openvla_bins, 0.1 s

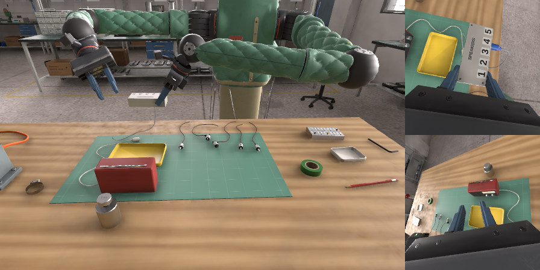R -270 -123 637, 47 87 -16, -88 46 -11, 34. L -151 -132 809, -57 70 42, 2 -50 86, 56. Camera 1276, 0 -86 -51

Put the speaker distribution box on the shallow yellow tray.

128 128 128 128 128 128 78 127 144 126 127 128 129 106
